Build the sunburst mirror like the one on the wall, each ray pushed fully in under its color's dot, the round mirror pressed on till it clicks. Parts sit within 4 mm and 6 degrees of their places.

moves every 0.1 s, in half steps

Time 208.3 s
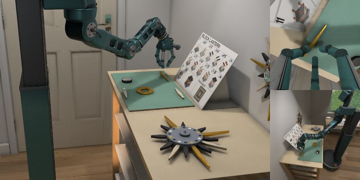C523 R542664740500600500404500472028t500477652i519511652m480511653e488626683

R502538499
R500556497
R500564497
R500554500
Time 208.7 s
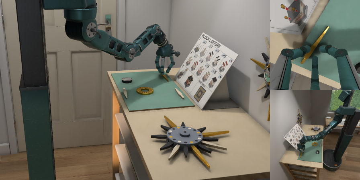C523 R542674739500600499404500472028t500477652i519511652m480511653e487629682

R500534500
R500514500
hold
hold
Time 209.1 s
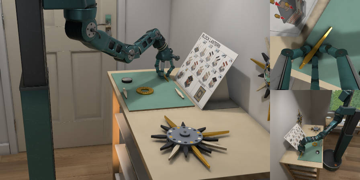C523 R542679739500600500404500473028t500477652i519511652m481511652e487630681

Rt500502500i498499500m502499500
R500504500500500500500t500504500i496498500m504498500
Rt500504500
Rt500504500i496498500m504498500
Rt500499500i496498500m501499500
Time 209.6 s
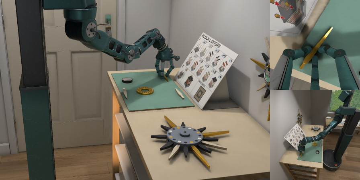C523 R542679739500600500404500472021t500480653i516509652m484509652e487630681

Rt500503499i497498499m503498499
hold
Rt500504499
hold
hold
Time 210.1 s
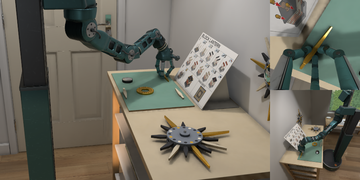C523 R542679739501600500404501473019t500481652i514508652m485509652e487630681

R499500498
R499490498e499490498
R500476500e500474500
R500460500e500462500
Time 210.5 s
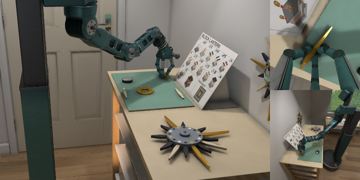C523 R542675739500600500404500473019t500481653i514508652m485509652e487628681

R500450500i499499499m502498499e500458500
R500450500m502498499e500458500
R500456500m502497499e500460500
R500464500i500499500m501497499e500462500
